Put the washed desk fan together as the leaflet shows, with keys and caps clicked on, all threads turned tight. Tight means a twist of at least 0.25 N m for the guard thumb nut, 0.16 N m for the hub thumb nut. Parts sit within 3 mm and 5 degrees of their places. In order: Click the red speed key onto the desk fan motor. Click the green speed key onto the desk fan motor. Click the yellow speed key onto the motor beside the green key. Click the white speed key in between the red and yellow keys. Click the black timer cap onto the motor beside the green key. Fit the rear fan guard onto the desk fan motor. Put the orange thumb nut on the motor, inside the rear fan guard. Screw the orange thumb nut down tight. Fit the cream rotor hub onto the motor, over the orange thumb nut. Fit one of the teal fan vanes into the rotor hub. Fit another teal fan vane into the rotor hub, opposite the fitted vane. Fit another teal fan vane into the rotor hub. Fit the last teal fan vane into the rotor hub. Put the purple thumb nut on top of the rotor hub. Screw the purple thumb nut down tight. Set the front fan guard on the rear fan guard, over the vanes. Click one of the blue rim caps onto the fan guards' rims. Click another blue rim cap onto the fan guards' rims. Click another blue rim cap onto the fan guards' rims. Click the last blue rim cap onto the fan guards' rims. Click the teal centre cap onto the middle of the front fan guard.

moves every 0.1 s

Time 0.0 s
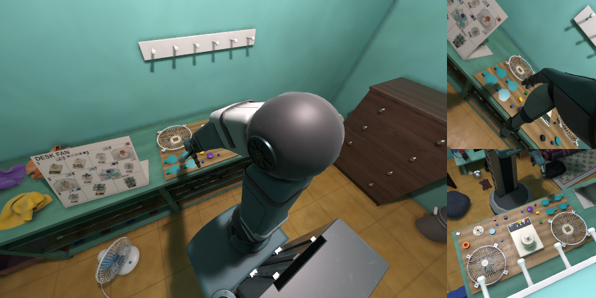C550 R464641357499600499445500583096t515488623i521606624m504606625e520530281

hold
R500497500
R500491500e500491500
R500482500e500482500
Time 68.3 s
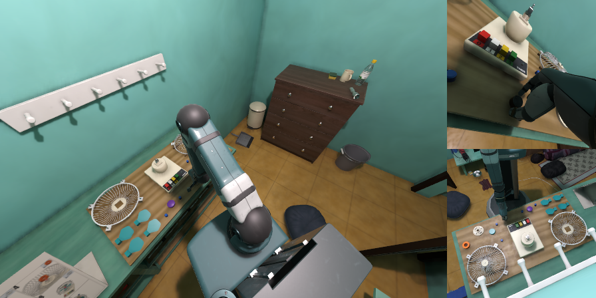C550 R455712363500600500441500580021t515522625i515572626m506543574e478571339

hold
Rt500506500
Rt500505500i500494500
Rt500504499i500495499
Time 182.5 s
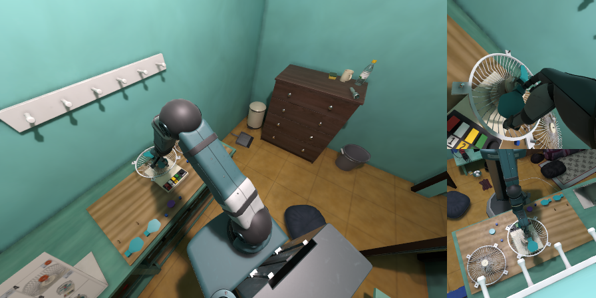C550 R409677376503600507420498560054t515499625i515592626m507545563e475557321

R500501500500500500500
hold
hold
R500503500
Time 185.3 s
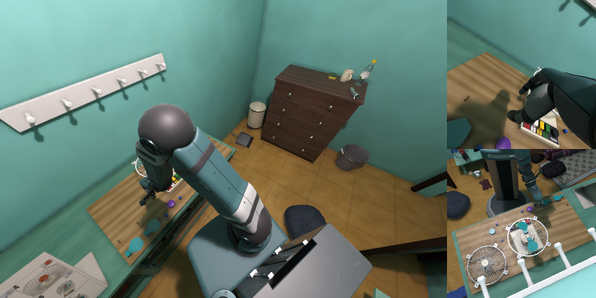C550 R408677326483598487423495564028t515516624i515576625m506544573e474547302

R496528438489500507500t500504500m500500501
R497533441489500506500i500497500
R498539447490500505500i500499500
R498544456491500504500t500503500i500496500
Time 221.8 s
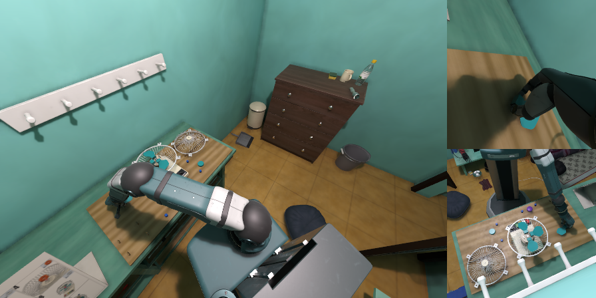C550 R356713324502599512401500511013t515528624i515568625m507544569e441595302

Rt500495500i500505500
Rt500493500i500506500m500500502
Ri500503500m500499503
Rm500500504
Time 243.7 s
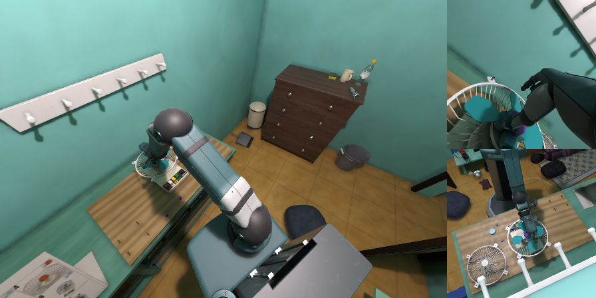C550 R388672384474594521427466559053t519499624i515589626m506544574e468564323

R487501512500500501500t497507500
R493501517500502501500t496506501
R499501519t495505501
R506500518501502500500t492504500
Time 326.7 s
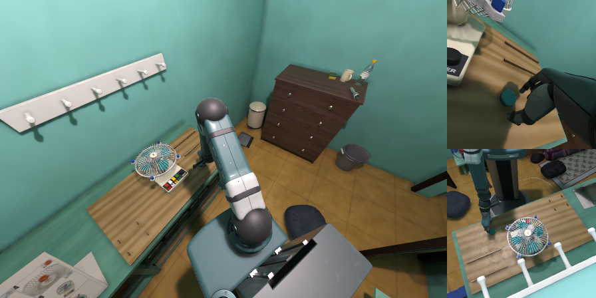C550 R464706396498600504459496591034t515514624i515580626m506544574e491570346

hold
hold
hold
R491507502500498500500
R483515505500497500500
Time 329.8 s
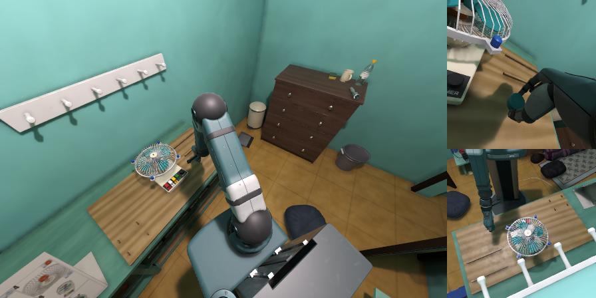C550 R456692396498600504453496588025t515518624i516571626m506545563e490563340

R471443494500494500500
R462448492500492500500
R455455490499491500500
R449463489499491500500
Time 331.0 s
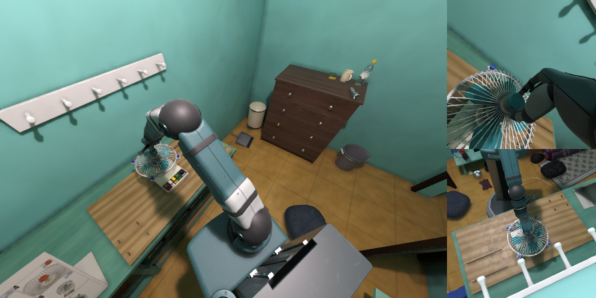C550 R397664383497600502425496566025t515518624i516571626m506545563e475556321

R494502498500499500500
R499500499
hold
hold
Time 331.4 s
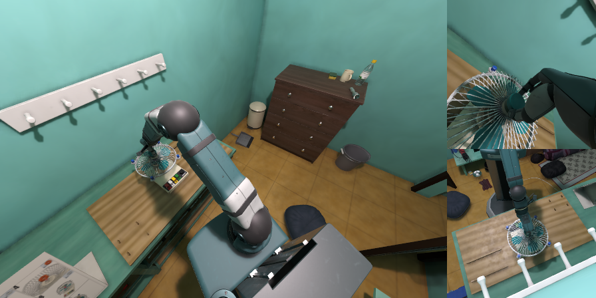C550 R397665383497600502425497566025t515518624i516571626m506545563e474557321

R500502499500500501500
R501505498
R501506499
R500505500
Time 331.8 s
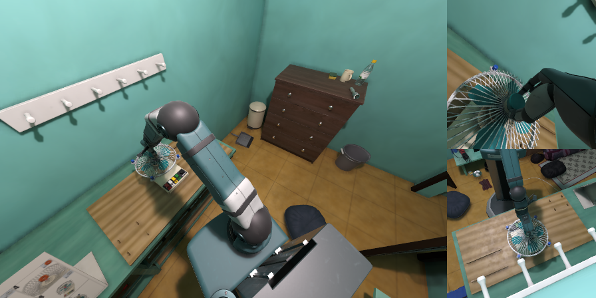C550 R397666383497600502425496566025t515518624i516571626m506545563e473558321

hold
R500501500
hold
hold
R500506500t503528493i503475492m500500501
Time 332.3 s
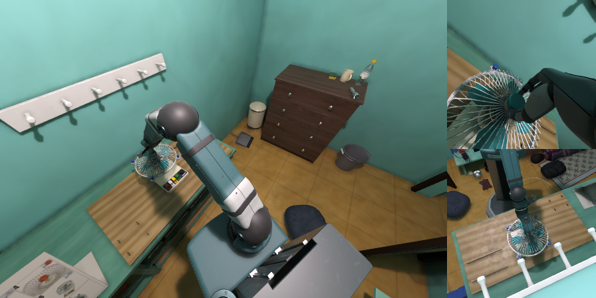C550 R397667383497600502425496566025t515518624i515571626m506545563e473558321

R500511500t504541485i505463484
R500513500t505542484i506461482
R500512500t504541484i506460482
R500512500500500500500t505541484m500500499
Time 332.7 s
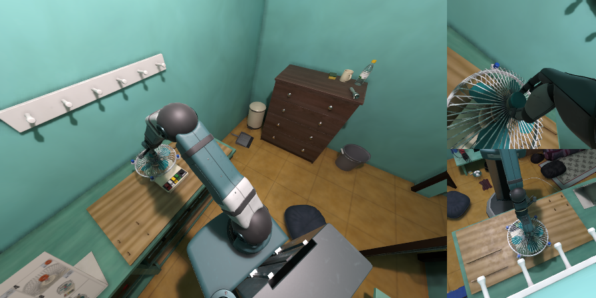C550 R396670383496600503425495566021t515521624i516570625m506545564e471560323

Rt505541484
R500511500
hold
R500509500
R500503500
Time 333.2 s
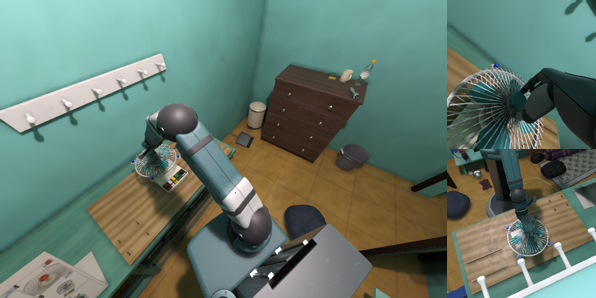C550 R396670383496600503425495566021t514521624i516570625m506545563e471560323

R500497500
R500496500
R500496500
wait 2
R500498500t502522494i503478493
R500497500t500501500i500500501
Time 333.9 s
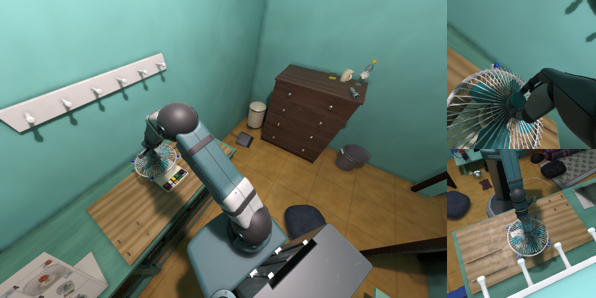C550 R397669383497600502425496566021t515521624i516570625m506545563e473559322

R500491500t500498500i500502500
R502484499t500499500i500501500
R510480495t500499499i500501499
R520482490499501499500t500495500i500506500m500500502
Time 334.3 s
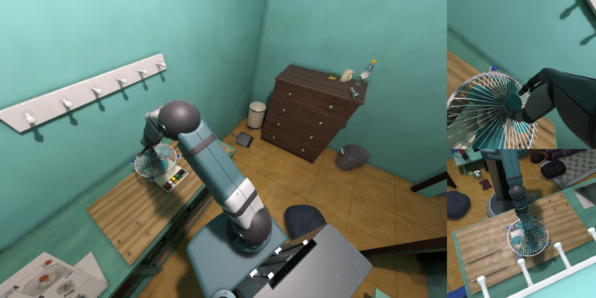C550 R398664382496600503425495566025t515519624i516572625m506545563e475556320

R529484486499502499500t500489500i499512500m500499506
R535486483499502499500t500491500
R539487481499502498500m500500506
R540489481499502498500t501499500m500500506
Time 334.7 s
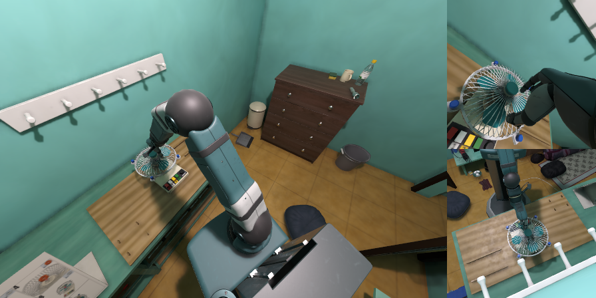C550 R412657375498600502427497568039t514509624i515583626m506544569e484546314

R540490481498503498500m500500505
R539491481498503498500
R533492484m500500502
R525495488499502499500
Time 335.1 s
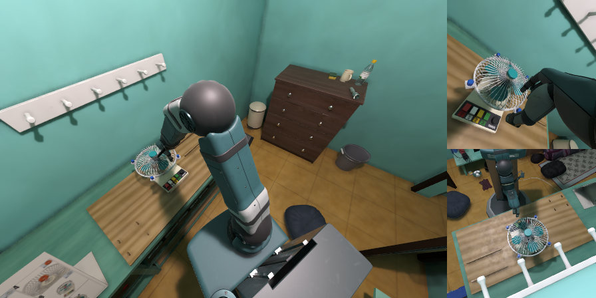C550 R426654368499600501429499570040t515509624i515584625m506544573e494538306

R514498494
hold
R501500501
hold
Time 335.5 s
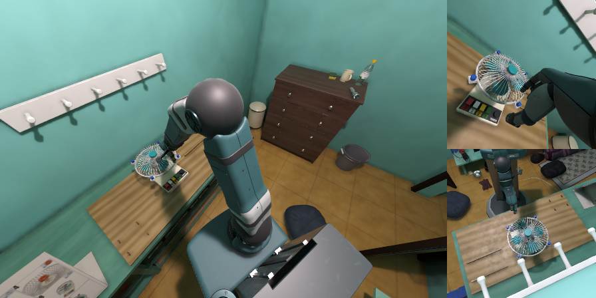C550 R431653366500600500430500571040t516509624i515584625m506544574e497537304

hold
hold
R498508510505501505500t499488500i500512500
R496516521511502510500t499485500i500515500
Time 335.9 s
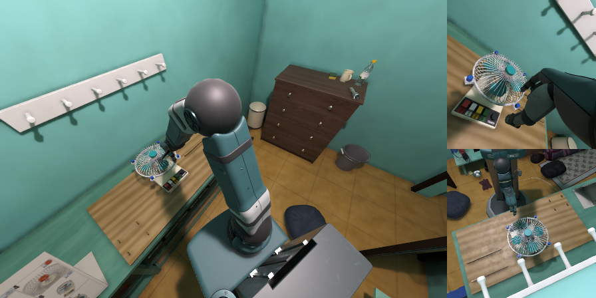C550 R430655369495600505431493572048t515504625i515590626m506544574e496538306

R494524529517503516500t500487500
R494527532522504520500
R495528533524504521500
R495526531522503519500
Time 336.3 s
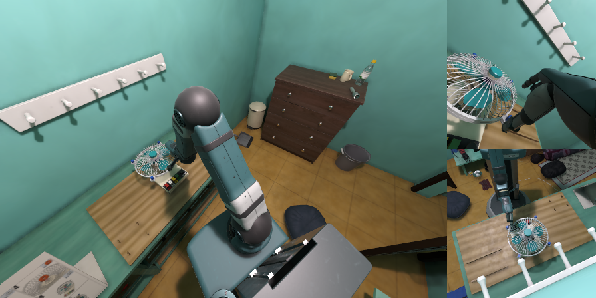C550 R426665383471589534442455568062t515495624i515599625m506544574e486548320

R496523524515502513500
R498520516509502507500
R499519508
R500518504
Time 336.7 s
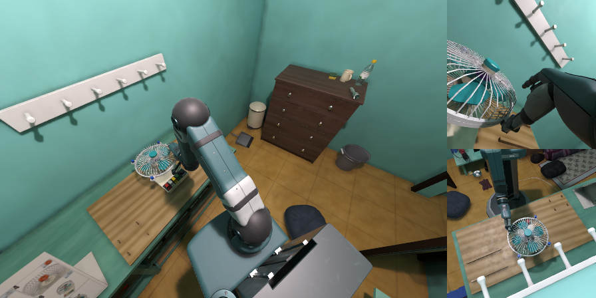C550 R425674389463582544448443563062t515495624i515599625m506544574e479561331

R500512502
hold
hold
hold
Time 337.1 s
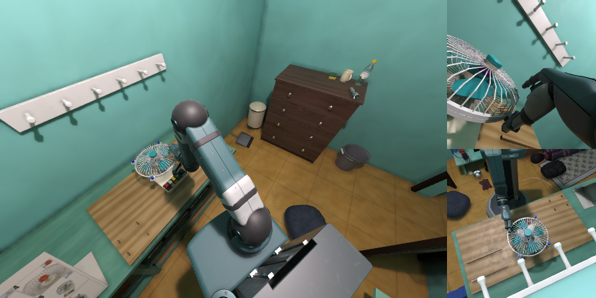C550 R425675390463582544448443563062t515495624i515599625m506544574e477564332

R500500503
R499500506
R499500507500501500500
R500500507
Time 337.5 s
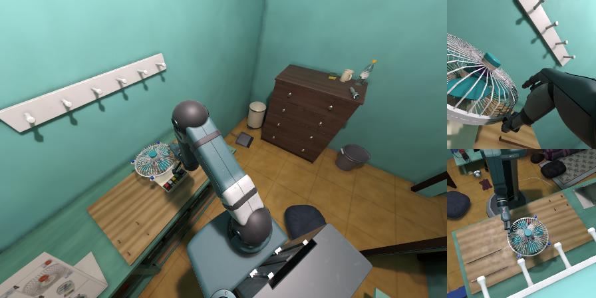C550 R425676392464582544448443564063t516494624i515599625m506544574e478564333

hold
hold
Rt497502501
R499500501t497503501
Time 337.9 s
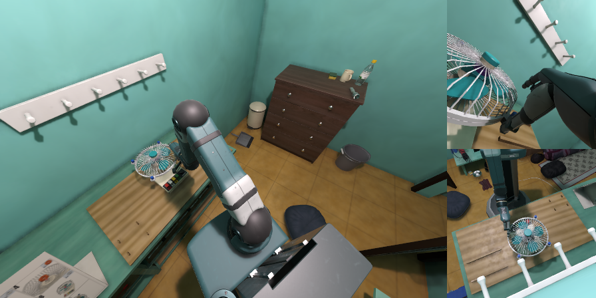C550 R425675393464582544448443564065t517492624i515599625m506544574e478564333

hold
R499500503t496504500
R499501505t496505500
Rt495506501
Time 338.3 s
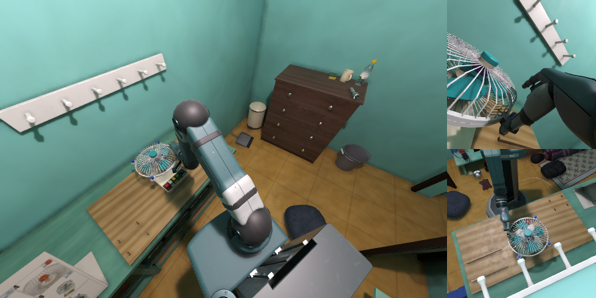C550 R425675394464582544449443564066t518490623i515599625m506544574e478564334

R499500503t494508501
Rt493509502
Rt493510502
Rt492511502
R498501502t491512502
R498501503501500500500t491513502
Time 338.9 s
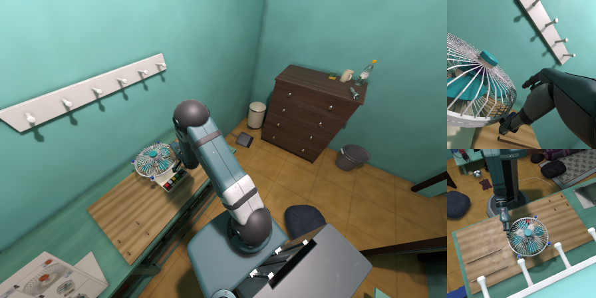C550 R425675394465583544449444565066t518490624i515599625m506544574e478564334

Rt490513502
R497500503t489514501
R497500503t489515501
hold
R497500502t488516501
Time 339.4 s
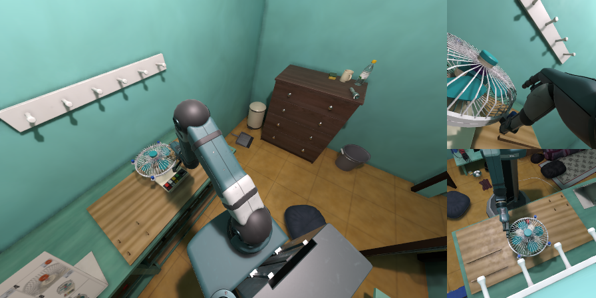C550 R425676394465583543449444565065t518491624i515599625m506544574e478564334

R497500498502499501500
R498500493502498500500t487516501
R498499490502498500500t488516501
R499497489502498500500
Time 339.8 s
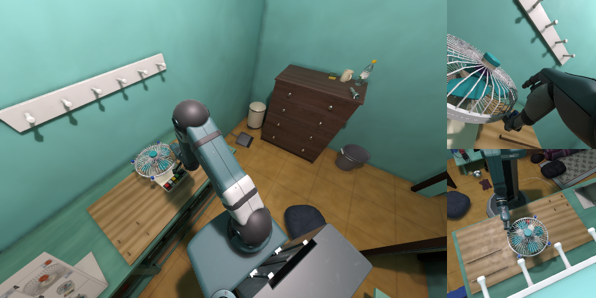C550 R425675391464582544448443564056t510500625i515599625m506544574e478564333

R499489492t493509501
R499481495t497506501
R499476493498499498500t502499501
R500473489494499495500t505495500
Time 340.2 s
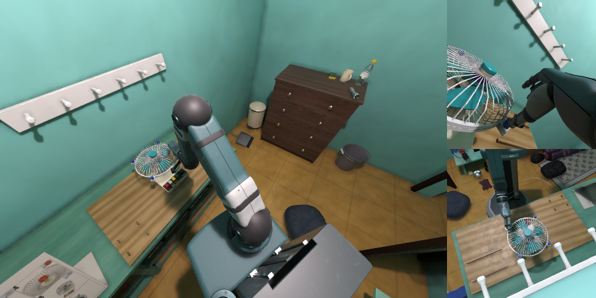C550 R425668388465584542446445564051t507505626i515599625m506544574e481558328

R502472481487498489500t508490499
R505473472480497483500t507490499
R506475466477496480500
R507477464476496479500
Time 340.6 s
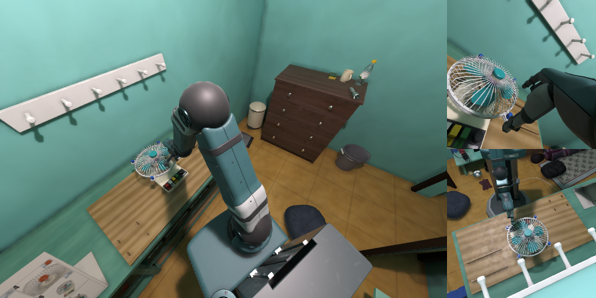C550 R428658376485598516434478572062t514495625i515599625m506544574e491542313

R506482469481496483500
R504486475487497488500
R502493486493498494500
R500497495
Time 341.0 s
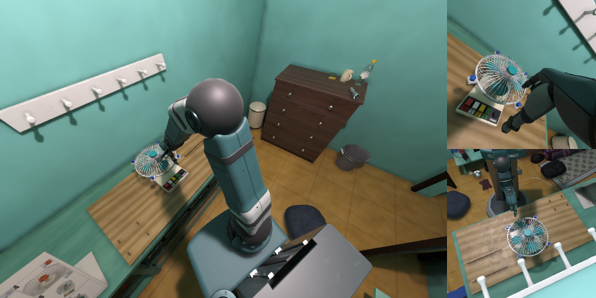C550 R431653366500600500430500571062t515494625i515599625m506544574e497537305

hold
hold
hold
hold
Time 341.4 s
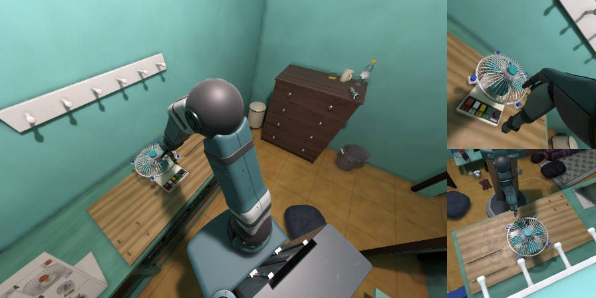C550 R431653366500600500430500571062t515494625i515599625m506544574e497537304

hold
hold
hold
hold
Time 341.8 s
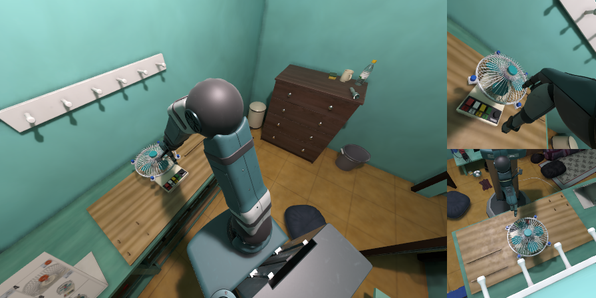C550 R431653366500600500430500571062t515494625i515599625m506544574e497537304

done
